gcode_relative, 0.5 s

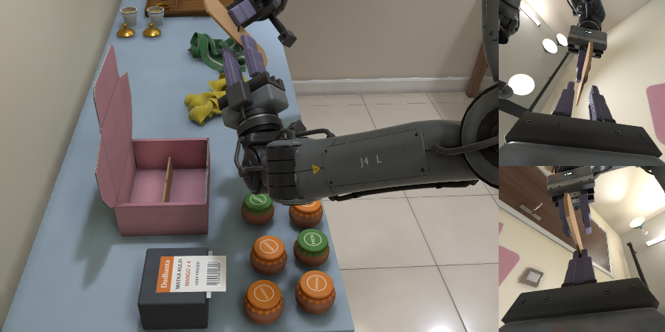R 317 46 420, 20 97 16, -79 6 61, 3. L 300 101 391, 32 -81 49, 79 -5 -61, 30. Base. Camera 203 832 754, 8 -77 -63, -99 -11 1

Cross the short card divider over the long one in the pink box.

T1 G91 G1 X0.0 Y0.0 Z0.0 A0.0 B0.0 C0.0 S0.2
T2 G91 G1 X3.3 Y-9.0 Z5.1
